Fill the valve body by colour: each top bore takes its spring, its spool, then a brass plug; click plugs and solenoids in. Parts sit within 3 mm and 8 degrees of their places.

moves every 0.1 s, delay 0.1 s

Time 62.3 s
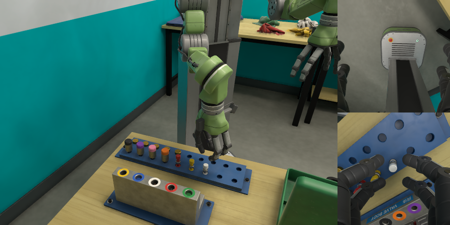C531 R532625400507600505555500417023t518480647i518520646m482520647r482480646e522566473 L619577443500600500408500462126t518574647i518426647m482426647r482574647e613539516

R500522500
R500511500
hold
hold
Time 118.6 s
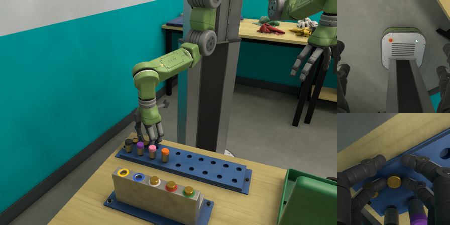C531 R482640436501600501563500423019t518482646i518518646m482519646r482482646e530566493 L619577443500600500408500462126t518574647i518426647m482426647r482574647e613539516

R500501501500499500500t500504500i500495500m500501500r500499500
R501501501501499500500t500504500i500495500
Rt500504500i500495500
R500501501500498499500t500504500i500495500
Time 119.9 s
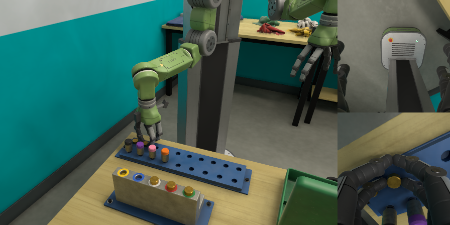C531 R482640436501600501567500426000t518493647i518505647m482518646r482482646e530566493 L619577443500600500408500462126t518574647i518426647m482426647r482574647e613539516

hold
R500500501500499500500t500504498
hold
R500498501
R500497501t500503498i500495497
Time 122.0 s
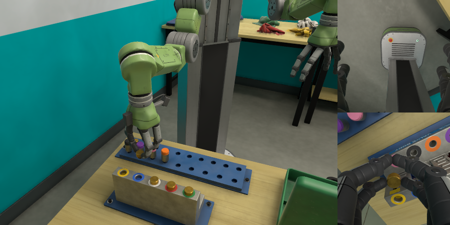C531 R483611386501600502568501426000t518492646i518505646m482517646r482482646e511561458 L619577443500600500408500462126t518574647i518426647m482426647r482574647e613539516

R501500465
R501509481
R500509494
hold
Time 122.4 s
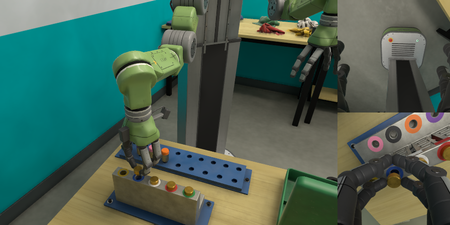C531 R483613373502600502568501426000t518492646i518505646m482517646r482482646e508556444 L619577443500600500408500462126t518574647i518426647m482426647r482574647e613539516

hold
hold
hold
hold
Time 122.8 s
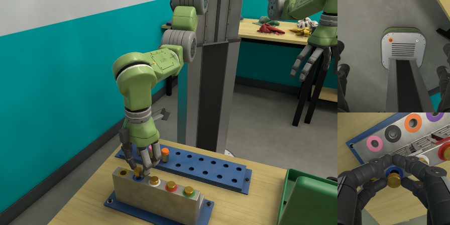C531 R483613373502600501568500426000t518492646i518505646m482517646r482482646e508556444 L619577443500600500408500462126t518574647i518426647m482426647r482574647e613539516

hold
hold
R501501501
R501504501
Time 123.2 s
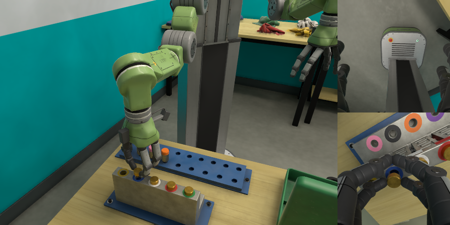C531 R483613373502600501568500426000t518492646i518505646m482517646r482482646e508556444 L619577443500600500408500462126t518574647i518426647m482426647r482574647e613539516

R501506501
R500506501
hold
hold
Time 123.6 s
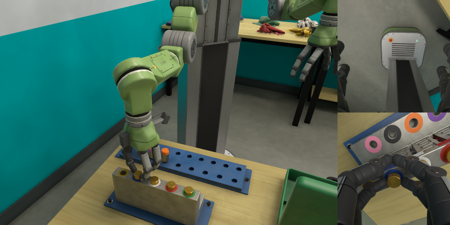C531 R483616372501600501568500426000t518492646i518505646m482517646r482482646e508556444 L619577443500600500408500462126t518574647i518426647m482426647r482574647e613539516

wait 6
Rt500500499i500499499m500496499r500504499
R501498501t500494500i500507500m500499500r500501500
R501497501t500487500i500516501m500503500r500497500
R500495502t500486500i500517501m500504500r500496500
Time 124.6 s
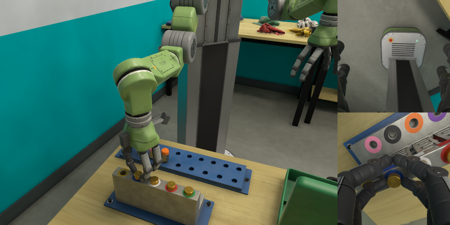C531 R483616373502600501568500426003t518489646i518508646m482518646r482482646e508556444 L619577443500600500408500462126t518574647i518426647m482426647r482574647e613539516

R499486506t500491500m500504500
R498479512m500502500
R496486529500501500500i500502500
R493500547
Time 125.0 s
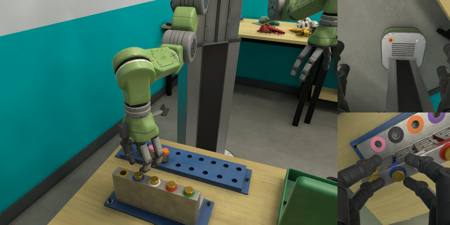C531 R482610376501600501568500426030t518477646i518523647m482522646r482478646e508556446 L619577443500600500408500462126t518574647i518426647m482426647r482574647e613539516

R492508557500502500500t500501500
R491509558i500499499
R492509557501502500500
R492509556i500499500
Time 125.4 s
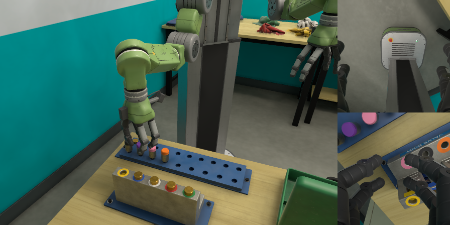C531 R479613398501600500566499425028t518478646i518522646m482521646r482478646e512562463 L619577443500600500408500462126t518574647i518426647m482426647r482574647e613539516

R491509556501501500500
R491510557501501500500
R491511557501502500500
R492514555
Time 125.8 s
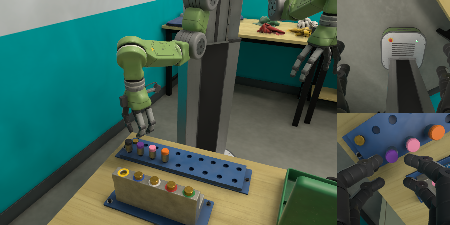C531 R475617421502600501564499423028t518478646i518522647m482521646r482478646e519564480 L619577443500600500408500462126t518574647i518426647m482426647r482574647e613539516

R493525547501502501500
R494536537
R496542521
R499540508500500500500
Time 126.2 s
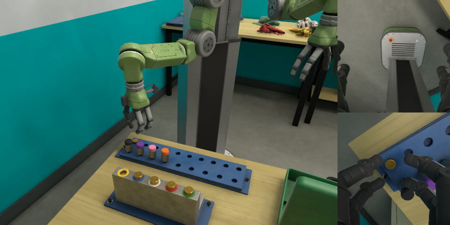C531 R472628439502600501563500422028t518478646i518522647m482521646r482478646e528565489 L619577443500600500408500462126t518574647i518426647m482426647r482574647e613539516

R500532502
R500522501
R500510500
hold
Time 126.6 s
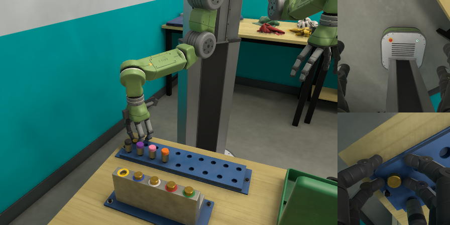C531 R472640440502600501563500422028t518478646i518522647m482521646r482478646e529566489 L619577443500600500408500462126t518574647i518426647m482426647r482574647e613539516

R501501501
Rm500501501r500500501
Rt500502500i500497500m500499501r500501501
R501501501500499500500t500504501i500495500m500496501r500504501
Rt500504500i500495500m500495500
